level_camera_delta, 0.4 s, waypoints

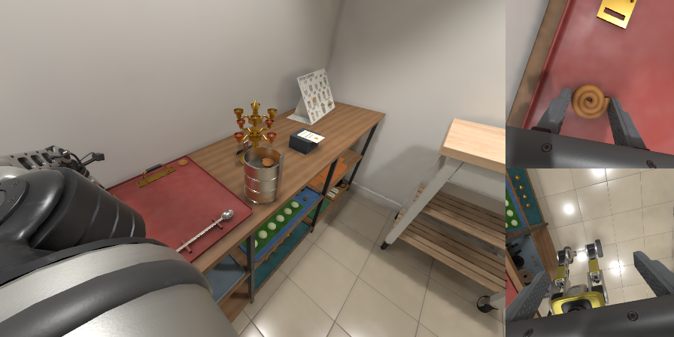R 348 62 32, 0 100 0, 71 0 -71, 110. L -527 494 459, 15 97 21, 81 0 -58, 49. Base. Head 45 38. Camera 1316, 0 62 79, 100 0 0

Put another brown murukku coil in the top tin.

L501491500500500500497 B500500500 E500500
